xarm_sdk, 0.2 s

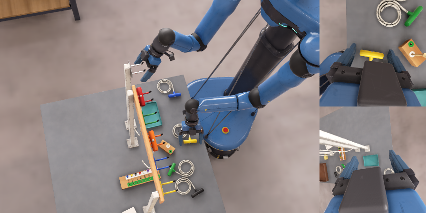R 554 -215 320, 58 0 -82, -28 -94 -20, 94. L 480 145 20, 28 51 -82, 87 -49 0, 94. Base. Camera 969 379 1804, -24 -25 -94, -82 57 6
right.set_servo_cartesian([553.6, -215.5, 319.7, -165.9, -32.6, -24.6])
right.set_gripper_position(849)
left.set_servo_cartesian([479.6, 145.3, 20.2, -179.7, -35.3, 60.5])
left.set_gripper_position(849)
base.move(0.0, 0.0, 0.0)

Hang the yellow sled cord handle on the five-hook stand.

right.set_gripper_position(850)
left.set_servo_cartesian([479.4, 145.5, 20.1, -179.8, -35.3, 60.5])
left.set_gripper_position(523)
base.move(0.0, 0.1, 0.0)
